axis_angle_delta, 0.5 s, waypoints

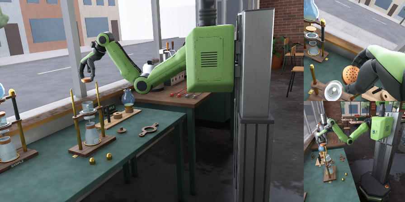R 658 -173 367, 10 20 -97, 93 -36 2, 50, tips 15 12 124, 24 77 126, 6 78 125, -10 42 56. Base. Camera 31 1014 595, 23 -93 -28, -97 -22 -7

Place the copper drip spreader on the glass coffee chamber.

position: 0.3 3.3 -7.7; rotation: -0.09 0.22 0.97 6.3; gripper: 3.5; thumb: 0.1 1.8 -0.2; index: -0.1 -1.0 -0.1; middle: 0.0 -0.9 -0.2; ring: 0.0 0.0 0.0
base: 0.0 0.0 0.0
